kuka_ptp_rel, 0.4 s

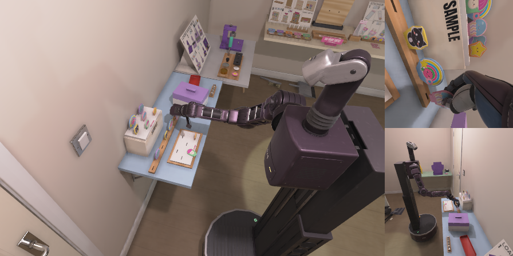R joints 10 35 0 77 -5 -48 0, 492 -498 90, -1 -62 -78, 100 -9 5, 0, tips 13 34 103, 21 44 105, 5 44 105, -8 35 47, -18 35 43. Torso joints 778. Base. Camera 357 442 1019, 3 -67 -74, -100 -9 4

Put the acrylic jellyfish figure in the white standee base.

PTP_REL {A1 -6.90, A2 -4.21, A3 -1.78, A4 19.15, A5 -1.78, A6 -16.91, A7 2.78}
